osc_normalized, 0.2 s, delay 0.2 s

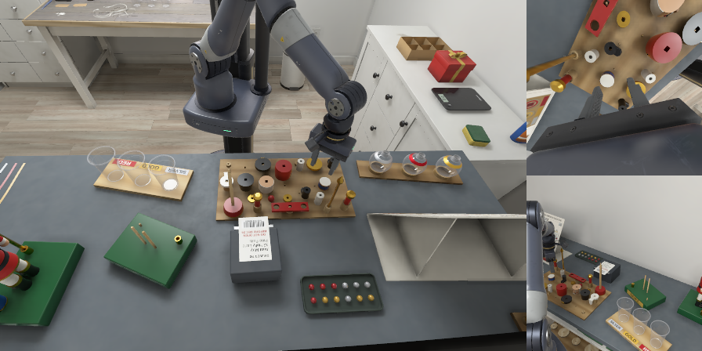R 337 445 105, 1 0 -100, -33 -94 0, 47. Base. Camera 839 378 667, -59 -13 -79, -25 97 3

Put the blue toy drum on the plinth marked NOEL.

[-0.005, 0.011, -0.080, 0.012, 0.005, -0.011, 0.14, 0.000, 0.000, 0.000]
